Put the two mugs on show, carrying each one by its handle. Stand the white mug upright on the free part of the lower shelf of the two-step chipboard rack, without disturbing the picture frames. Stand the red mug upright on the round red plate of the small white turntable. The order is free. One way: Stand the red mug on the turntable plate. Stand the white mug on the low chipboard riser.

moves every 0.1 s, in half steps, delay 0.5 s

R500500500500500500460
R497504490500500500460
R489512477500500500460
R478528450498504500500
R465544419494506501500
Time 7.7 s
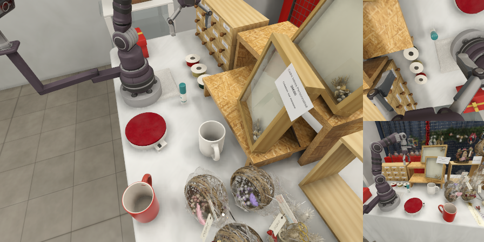C550 R500567392500600500404500471092e458533409

R454558394490512499500
R446566377484518498500
R441572370480524498500
R440574362478526498460
R438576358476528499460
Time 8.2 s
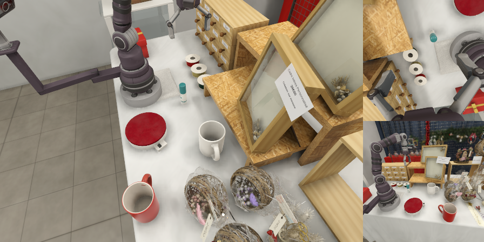C550 R499568389500600500404500471092e457533408

R438576356474528499460
R436574356474530499468
R435572354474530499500
R435570352474530499500
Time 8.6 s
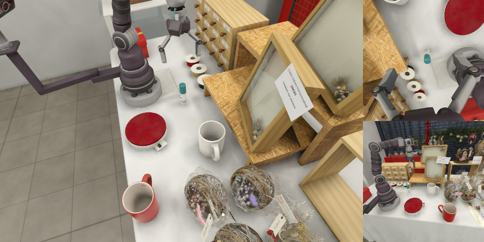C550 R492578373501600494402499479081e456533407

R435568352474528499500
R438570356476526499500
R440574364480522500500
R451572385486516500500
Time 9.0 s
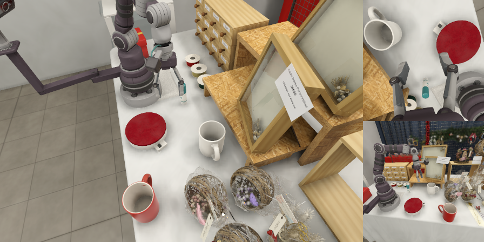C550 R483590351500598482400498494045e461536401

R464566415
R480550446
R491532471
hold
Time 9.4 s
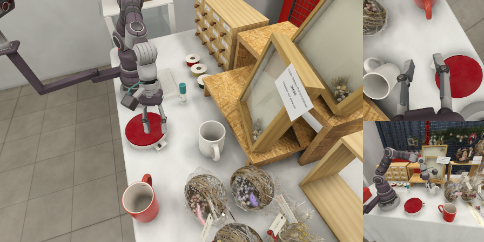C550 R473600329496595470400499509032e464543388

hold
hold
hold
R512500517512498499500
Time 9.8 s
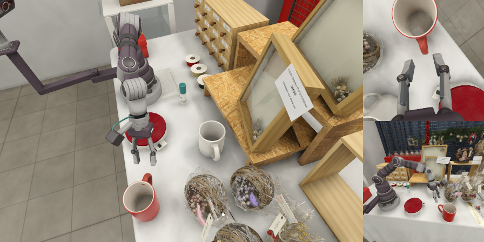C550 R466610315494594466401500516032e462554376

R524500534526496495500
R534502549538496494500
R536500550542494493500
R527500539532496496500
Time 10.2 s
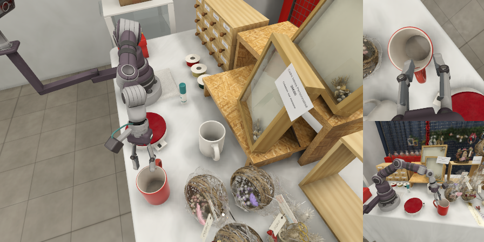C550 R466612313494593465401500516032e461556375

hold
hold
R502500504504500500500
hold
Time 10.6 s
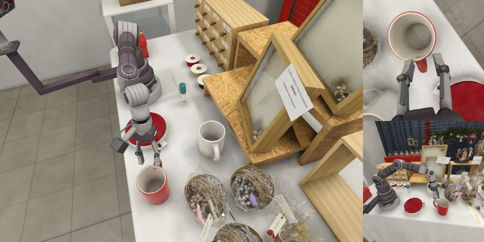C550 R469612318497597477401500514032e460557374

hold
hold
R500518498
R497536494
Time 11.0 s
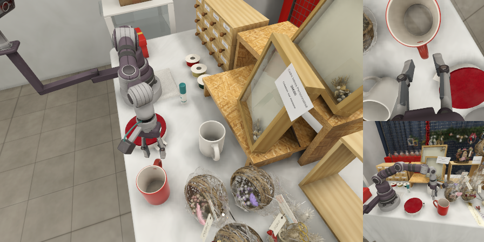C550 R472612321498599487401500513032e459560372

R497552492
R497556492
R499550494
R500540496
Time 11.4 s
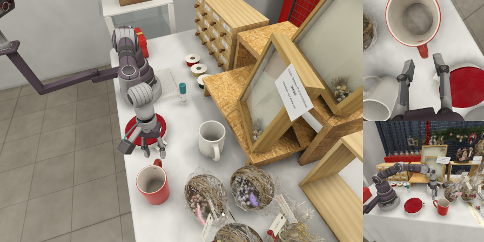C550 R472612321498599488401500513032e459560372

R500526498
R500514498
hold
R500500498500500500468
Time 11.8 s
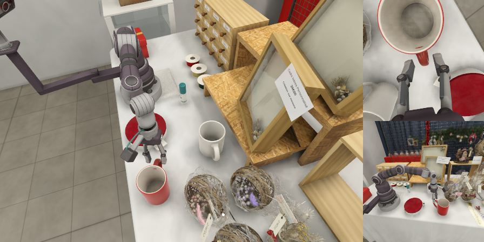C550 R472619320498599488401500513032e459563371

R500500500
hold
hold
hold
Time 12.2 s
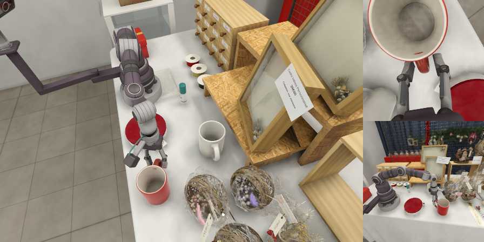C550 R472624320498599488401500513032e460566370

hold
hold
hold
hold
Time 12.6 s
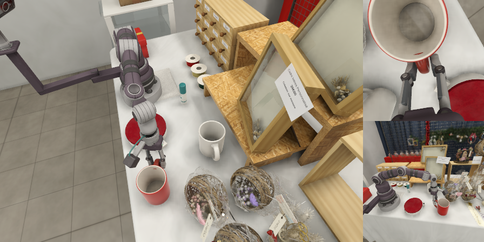C550 R472624320498599488401500513018e459566370

hold
R500494500
R500490502
R500482502
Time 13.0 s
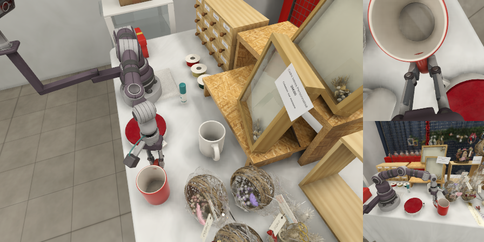C550 R472624320498599488401500513013e460566370

R498474504
R499464506
R497454512498502500500
R497442525498506500500
R497434543498514500500
R497424567498528500500
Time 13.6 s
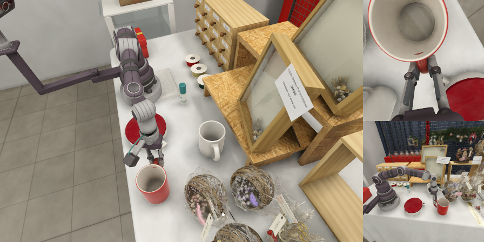C550 R472623320498599489401500513013e459565370

R496418591498542500500
R491424616498552500500
R487440634498558500500
R480462647500562500500
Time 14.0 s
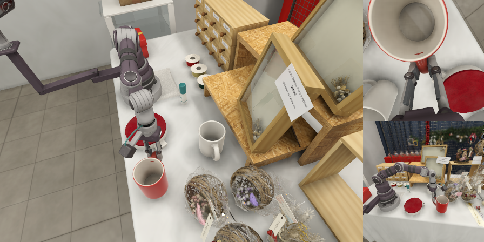C550 R471616323498599488401500514013e459560372

R477482654500562500500
R478498645500554500500
R482504631500542500500
R488506604500528502500
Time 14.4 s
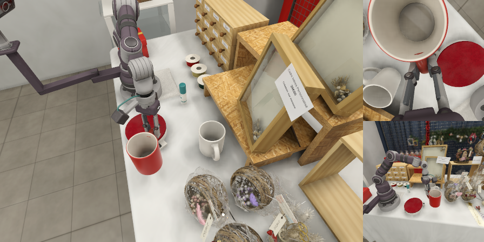C550 R471605333496599487405500531013e461545384

R492506575
R495504545
hold
hold
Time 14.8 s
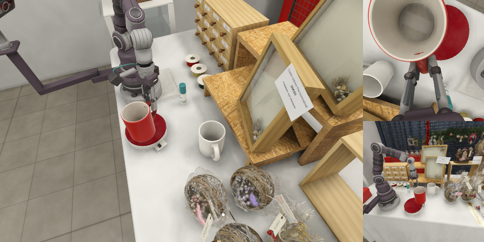C550 R468601358492599489421501561013e456534402

hold
hold
hold
R500512500
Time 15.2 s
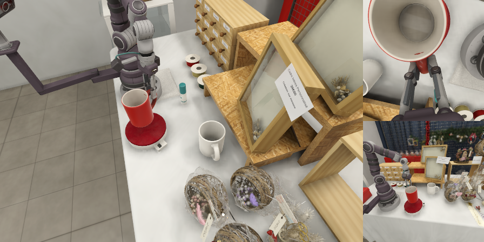C550 R467602369491599490427500568013e449532409

R500530500
R500550500
R500560500
R500558500
R500548500
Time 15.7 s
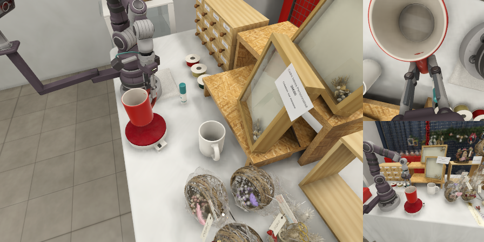C550 R467602370491599490427500568013e448532410

R500534500
R500520500
R500510500
R500506500502500500519
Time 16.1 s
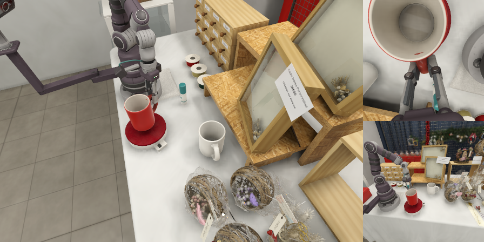C550 R467609370490599490427500568013e452532408

hold
R500502500
hold
hold
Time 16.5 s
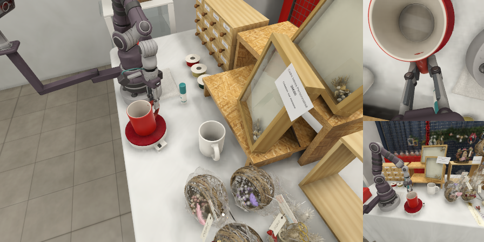C550 R467615370491599490427500568013e456533405

hold
hold
hold
R502486502
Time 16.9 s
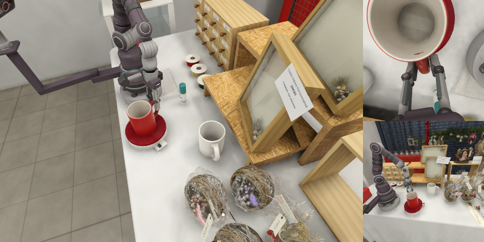C550 R467615370491599491427499568024e456534404

R504470502
R506450503
R512438501498498502500
R531436486496490502500
R555442466492478503500
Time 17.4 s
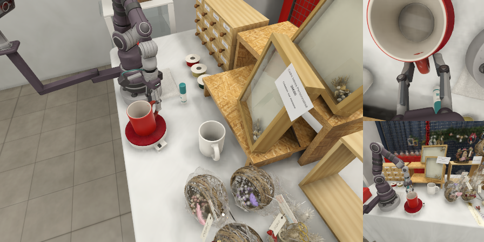C550 R467615370491599491427499568032e456534404

R584462438484458504500
R607482417479442506500
R622502406475428507500
R630516399473422507500
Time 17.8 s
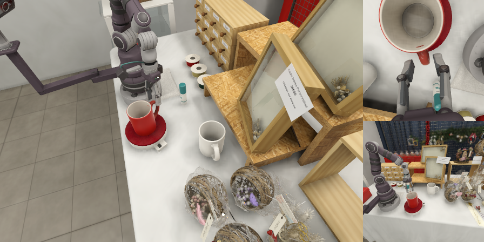C550 R468609370491599491427500568032e453532407

R633522396471418507500
R633524396471420507500
R628530399473426507500
R614536405476436505500
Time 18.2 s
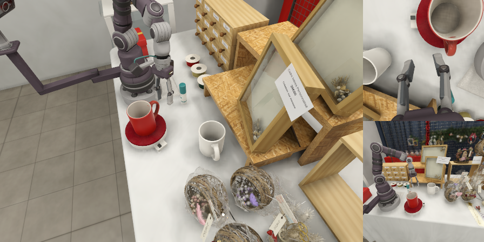C550 R480602361491598481414502551032e457534405

R586542422482454504500
R556542441488472501500
R530532464494486501500
hold
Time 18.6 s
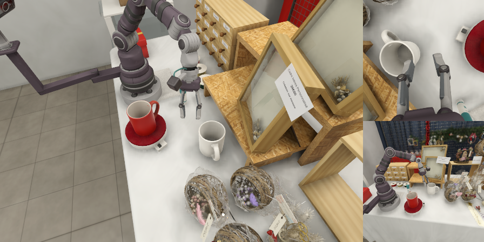C550 R500605346498594465401502513032e471542398

R505510491
hold
hold
hold
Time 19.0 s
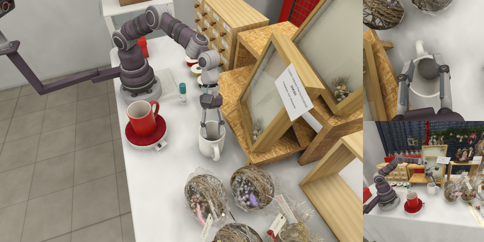C550 R512610335504590457401500490032e479555390

R501514494
R501528488
R502540482
R502544480
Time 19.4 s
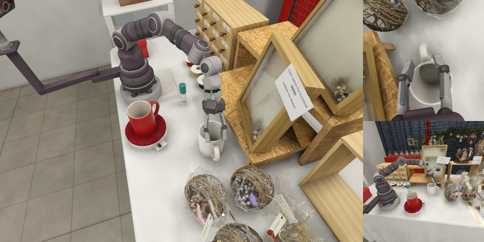C550 R513612333505590457401500487032e480558388

R502538482
R502530486
R501520490
hold
hold
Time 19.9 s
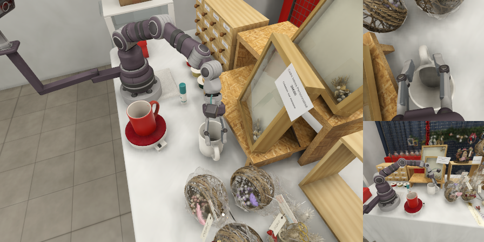C550 R514615331505590457401500487032e481561387

R500502500500498500468
R500500500
hold
hold
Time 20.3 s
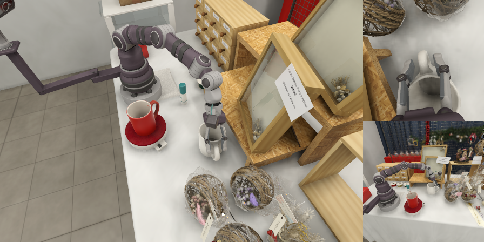C550 R514620329505590457401500487032e481566384

hold
hold
hold
hold
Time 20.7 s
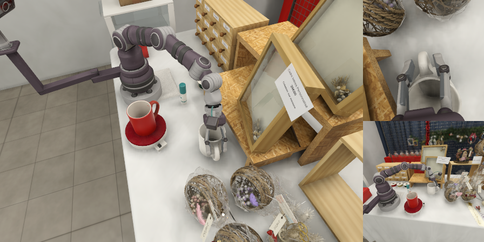C550 R514621328506590457401500487032e481566384

hold
hold
R500496500
R498490502
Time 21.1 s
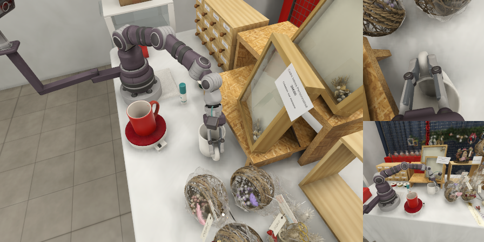C550 R514621328506590457401500486014e481566384

R498482502
R496474504
R495464507
R493454511
R489442523502496500500
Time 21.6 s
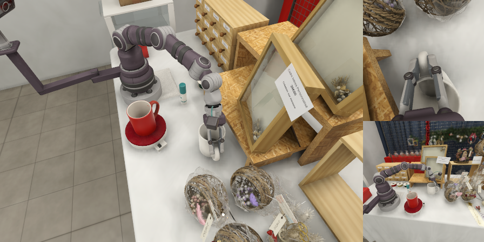C550 R514621328506590457401500486014e481566384

R484432538502492500500
R481424561502482500500
R481418583502472502500
R484418606504462502500
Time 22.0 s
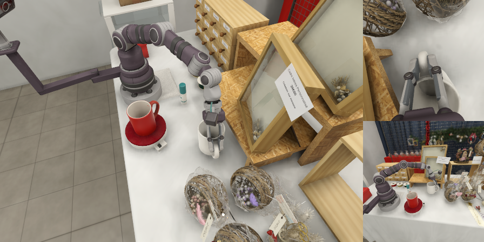C550 R513617329506590456401500486014e481564385

R488424624504454504500
R493432638506450503500
R500440645506446503500
R510448646506446503500
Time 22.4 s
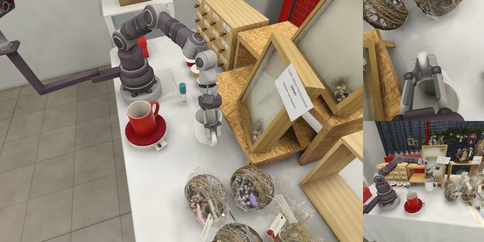C550 R511607335508590457402500481014e478554389

R522454642504446504500e440470539
R543460630504448504500e466484522
R563466616504450502500e497498508
R591474594504452502500e536514498
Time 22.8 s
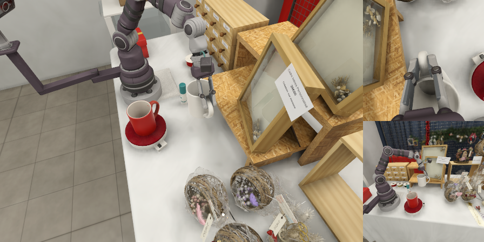C550 R510595353516591461409499459014e470540402

R611482576504454502500e570532492
R621490555504462502500
R619496537504470502500
R597500523
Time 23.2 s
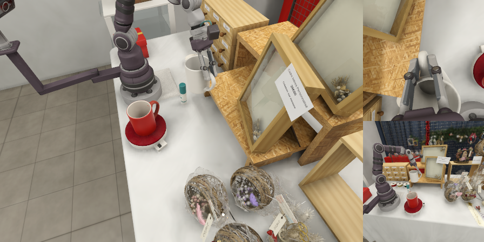C550 R514588374525592469423499436014e461534409

R574502514500488500500
R545502507
hold
hold
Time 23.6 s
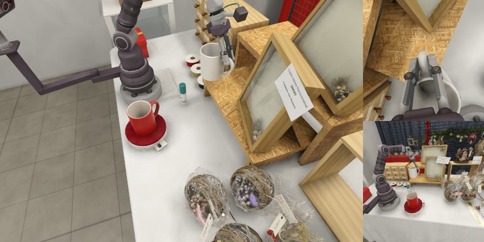C550 R530586385530593477440499420014e468537409

hold
hold
hold
R500514500
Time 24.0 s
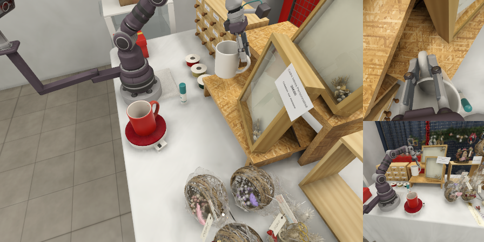C550 R541586387531593479445500416014e480546409

R500528500
R500548500
R498560500502500502500
R498558502
R496550502
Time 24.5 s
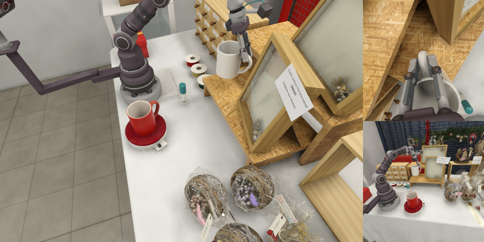C550 R542586387531593479445500416014e481548409

R496534500502500500500
R496522500502500498500
hold
R498506500502500498518
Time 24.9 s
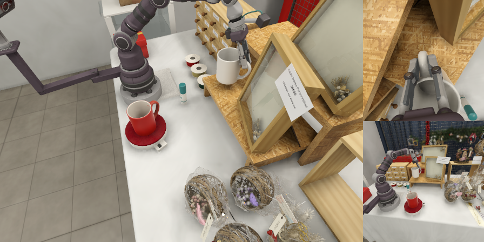C550 R542593387531593479445500416014e481547408

hold
hold
hold
R500500500
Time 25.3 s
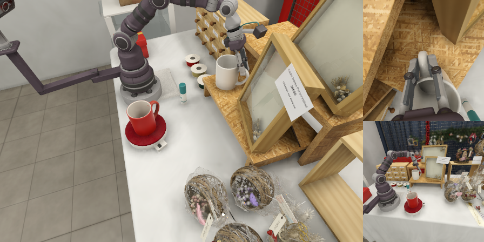C550 R542599387532593480445501416014e481547407

hold
hold
hold
R496490502
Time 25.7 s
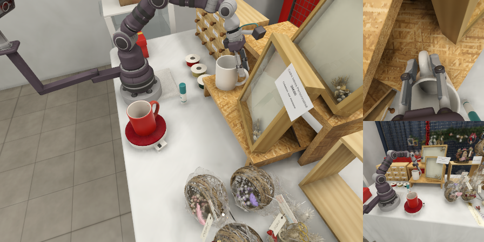C550 R541599387533592480445501416026e480547406

R492478505
R487460508
R481444510500500500540
R477428513500500500540
R476418515500500500540
R477424513500500500540
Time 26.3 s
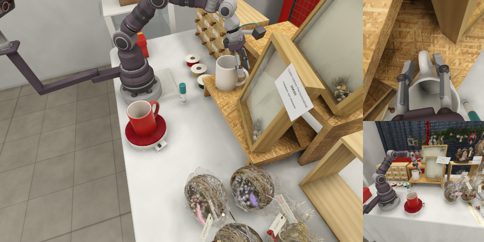C550 R541599387533593480445502416032e480547406

R483438512500500500540
R489462507500500500540
R494480505500500500536
hold
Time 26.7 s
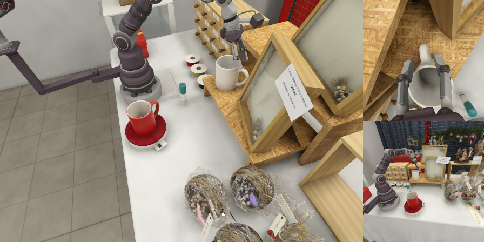C550 R538590389533592480445502416036e477544408

hold
hold
hold
hold
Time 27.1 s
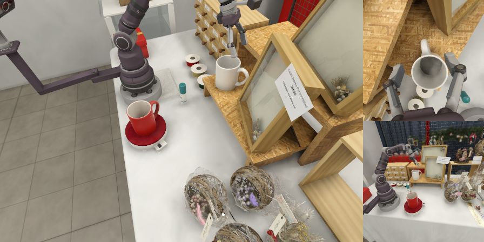C550 R536582390533592480445502416064e475541410

hold
hold
hold
hold
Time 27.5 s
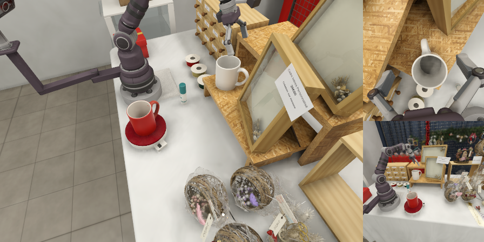C550 R536581391533592480445502416092e474541410

hold
hold
hold
hold
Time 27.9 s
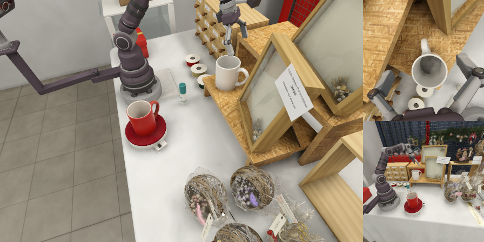C550 R536581391533592480445502416092e474541410

hold
hold
hold
hold
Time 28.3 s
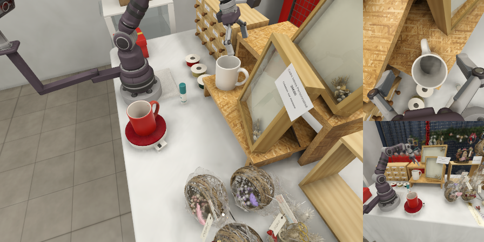C550 R536581391533592480445502416092e474541410

done
